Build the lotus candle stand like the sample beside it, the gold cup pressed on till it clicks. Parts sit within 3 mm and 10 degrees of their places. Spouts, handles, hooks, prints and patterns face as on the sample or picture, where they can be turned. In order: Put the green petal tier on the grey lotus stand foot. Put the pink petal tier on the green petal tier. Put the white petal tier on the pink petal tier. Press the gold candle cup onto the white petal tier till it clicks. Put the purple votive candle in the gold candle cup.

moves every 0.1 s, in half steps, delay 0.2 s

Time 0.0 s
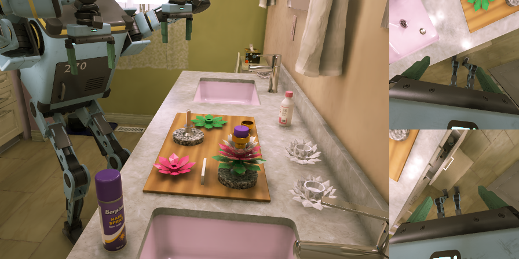C524 R425554474500600499430499428110e354512450 L483540550500600500431499427110e503506622

hold
B501499500
B505495500
B511489500
B516484500
B521479500
B525475500
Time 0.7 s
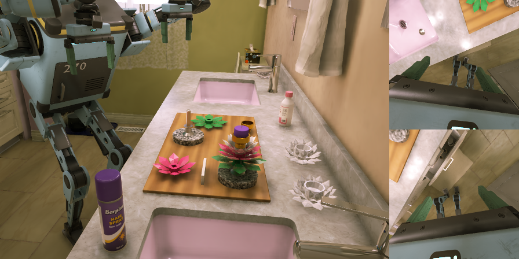C524 R425554470500600499430499428110e354512444 L484540546500600499431499427110e503506616

B529472500
B532469500
B534466500
B536464501
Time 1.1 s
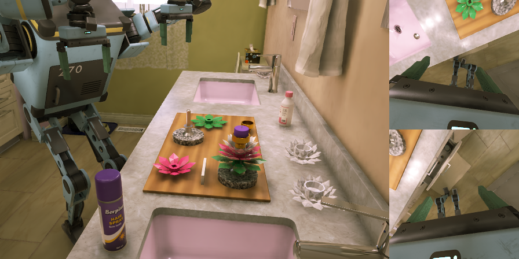C524 R426554452500600499430499428110e354512427 L484540528500600499431499427110e504506599

B537463501
B537463500
B537463500
B536465500
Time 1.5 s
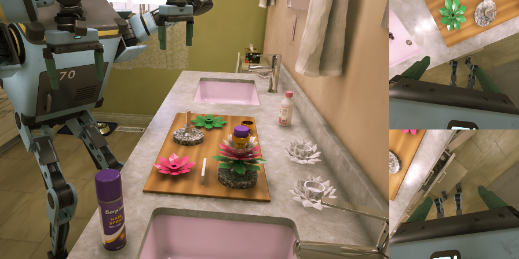C524 R426554429500600499431499428110e355512405 L485540505500600500432500427110e504506577

B533467500
B530470500
B527473500
B523477500
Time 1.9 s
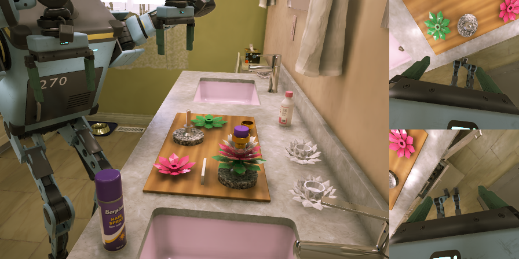C524 R427554408500600499431499428110e356512384 L485541485500600500432500427110e505506557

B519481500
B514486500
B509492500
hold
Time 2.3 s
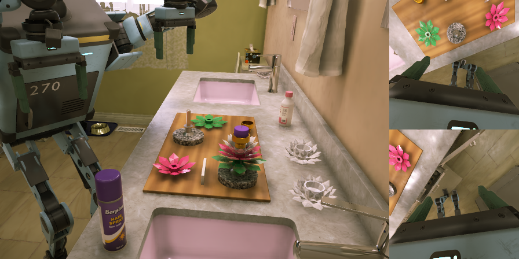C524 R427554397500600500431500428110e356512372 L486541473500600500432500427110e505506544

hold
hold
hold
hold
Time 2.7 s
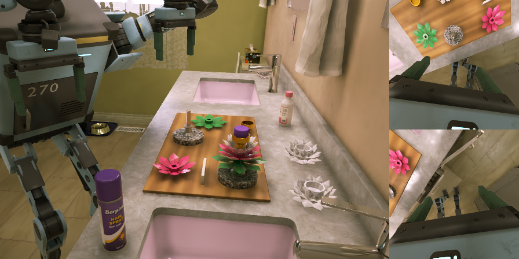C524 R428554396500600499431499428110e356512371 L486540472500600500432500427110e505506544

hold
hold
L505508506500500500460
L511516512500500500460
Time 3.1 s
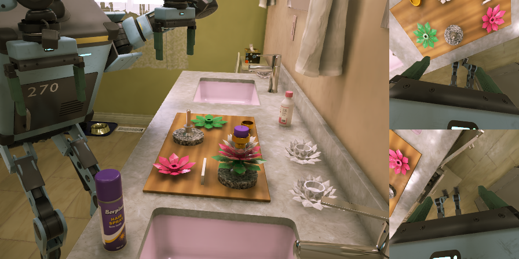C524 R428554396500600499431499428110e356512371 L486540472500600500432500427110e505506543

L523532522500500500460
L534546531500500500460
L544562541500500500467
L550572549
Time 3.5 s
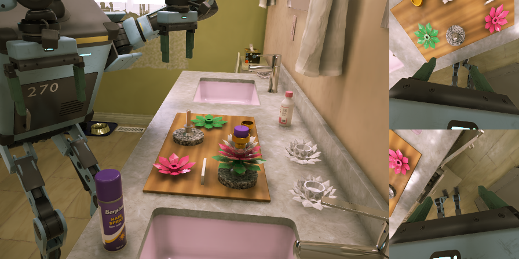C524 R427554396500600499431499428110e356512371 L489545475500600500432500427068e507511549

L555578553
L556580555e496546566
L555580553
L552580550
